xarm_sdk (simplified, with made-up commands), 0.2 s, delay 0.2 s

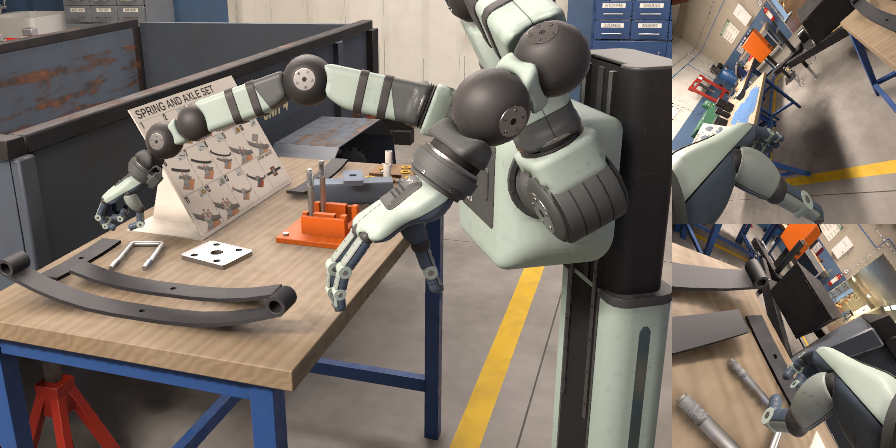R 707 -390 857, 0 -1 -100, 98 -22 0, 14, tips 14 21 90, 14 58 91, 5 37 62, -8 34 55. L 370 423 1058, 0 0 -100, -100 0 0, 81, tips 13 10 103, 18 -89 104, 3 -89 105, -11 -90 102. Base. Camera 530 1135 1388, -15 -93 -34, -99 17 -3
right.set_servo_cartesian([706.5, -390.3, 857.5, 179.8, 0.4, 77.5])
right.set_gripper_position(146)
right.move_thumb(14.1, 20.9, 90.4)
right.move_index(14.3, 57.8, 91.4)
right.move_middle(5.3, 36.9, 62.4)
right.move_ring(-8.3, 34.2, 55.1)
left.set_servo_cartesian([369.6, 423.1, 1057.6, 179.9, -0.1, -90.0])
left.set_gripper_position(850)
left.move_thumb(12.6, 10.3, 103.3)
left.move_index(17.7, -89.0, 104.3)
left.move_middle(3.3, -89.5, 105.3)
left.move_ring(-10.5, -90.1, 102.1)
base.move(0.0, 0.0, 0.0)

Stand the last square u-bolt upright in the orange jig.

right.set_servo_cartesian([704.0, -396.5, 838.3, 179.9, 0.4, 76.6])
right.set_gripper_position(141)
right.move_thumb(14.0, 20.3, 90.1)
right.move_index(14.3, 57.3, 91.4)
right.move_middle(5.3, 37.0, 62.5)
right.move_ring(-8.3, 34.0, 54.5)
left.set_servo_cartesian([370.0, 422.6, 1057.6, 179.9, -0.1, -90.0])
base.move(0.0, 0.2, 0.0)
